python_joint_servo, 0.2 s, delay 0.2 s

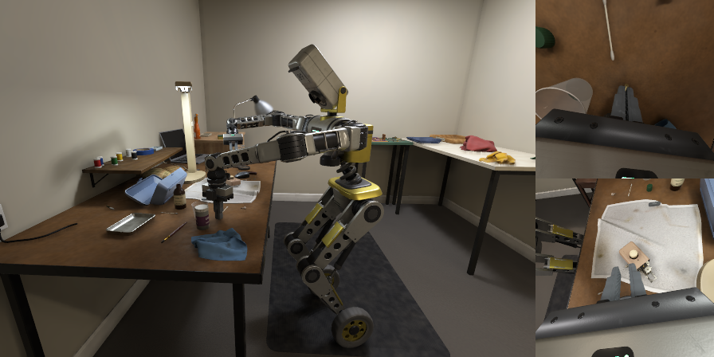R joints 106 70 -112 78 -38 81 -89, 456 -338 162, 1 71 -71, 100 -1 0, 16. L joints 88 26 -104 65 -85 75 -93, 555 177 18, 0 -1 -100, -75 66 0, 2. Torso joints 297. Base. Camera 550 1095 424, -19 -94 -28, -98 20 0
right.servo_j([1.848, 1.221, -1.955, 1.353, -0.664, 1.416, -1.554])
right.gripper.move(0.016)
left.servo_j([1.538, 0.461, -1.820, 1.140, -1.478, 1.317, -1.619])
left.gripper.move(0.002)
torso.move(0.297)
base.move(0.000, 0.000, 0.000)

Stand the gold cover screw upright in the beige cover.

right.servo_j([1.826, 1.094, -1.939, 1.428, -0.725, 1.278, -1.417])
left.servo_j([1.565, 0.381, -1.751, 1.121, -1.380, 1.387, -1.470])
left.gripper.move(0.000)
